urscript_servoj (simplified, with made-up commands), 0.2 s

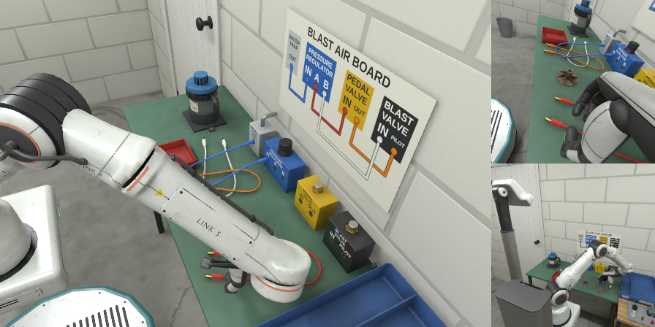R joints 38 45 85 -119 -90 97, 524 -218 42, -27 14 -95, 49 87 -1, 11, tips 24 44 154, 25 90 157, 9 62 105, -14 57 94, -30 56 85. Torso joints 513. Base. Camera 353 -635 796, 33 66 -67, 90 -44 1
servoj([0.6659, 0.7921, 1.4884, -2.0689, -1.5776, 1.6924])
rq_move(235)
set_thumb([0.024, 0.044, 0.154])
set_index([0.025, 0.090, 0.157])
set_middle([0.009, 0.062, 0.105])
set_ring([-0.014, 0.057, 0.094])
set_little([-0.030, 0.056, 0.085])
set_torso([0.513])
set_base([0.000, 0.000, 0.0000])

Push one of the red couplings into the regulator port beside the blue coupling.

servoj([0.6579, 0.7880, 1.5421, -2.0870, -1.5367, 1.6364])
rq_move(234)
set_thumb([0.024, 0.043, 0.154])
set_index([0.024, 0.090, 0.156])
set_middle([0.008, 0.062, 0.105])
set_ring([-0.014, 0.057, 0.093])
set_base([0.000, 0.000, 0.0003])
